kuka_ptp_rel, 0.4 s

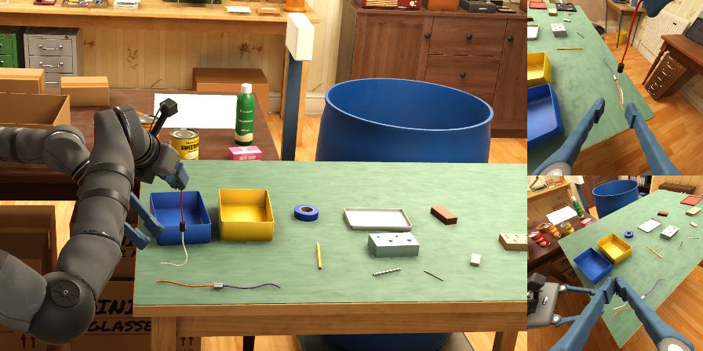R joints 60 33 -47 105 75 -85 -133, 678 -88 229, 66 42 -63, 54 -84 0, 0. L joints 56 30 -64 94 -133 52 -14, 647 -17 84, 46 -66 -60, -82 -57 0, 41. Camera 37 -1344 846, 51 77 -39, 84 -53 6

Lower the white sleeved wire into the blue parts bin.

R: GRIP(0.0)
L: PTP_REL {A1 -1.23, A2 -5.50, A3 -1.58, A4 -3.63, A5 -8.05, A6 0.23, A7 5.68}
L: GRIP(23.1)
